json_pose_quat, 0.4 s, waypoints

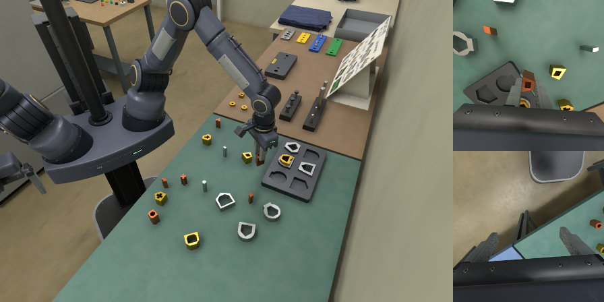R 352 -273 240, 0 0 -100, 0 100 0, 110. L 469 391 110, 0 0 -100, -99 11 0, 21. Base. Camera 950 -57 807, -58 38 -72, 55 83 -1
{"right": {"position": [0.352, -0.273, 0.240], "rotation": [0.001, 0.000, -1.000, -0.001], "gripper": 0.110}, "left": {"position": [0.469, 0.391, 0.110], "rotation": [0.000, -0.667, 0.745, 0.001], "gripper": 0.021}, "base": [0.000, 0.000, 0.000]}

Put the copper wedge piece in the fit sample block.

{"left": {"position": [0.488, 0.489, 0.101], "rotation": [0.001, -0.844, 0.536, 0.001], "gripper": 0.000}, "base": [0.000, 0.000, -0.001]}
